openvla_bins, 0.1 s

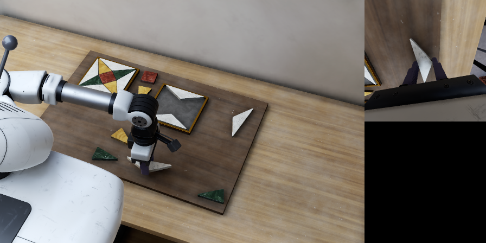R -95 116 1492, 0 64 77, -23 75 -62, 36. Base. Camera 1279, 1 -64 -77

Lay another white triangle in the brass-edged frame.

130 112 138 128 112 109 60 128 128 128
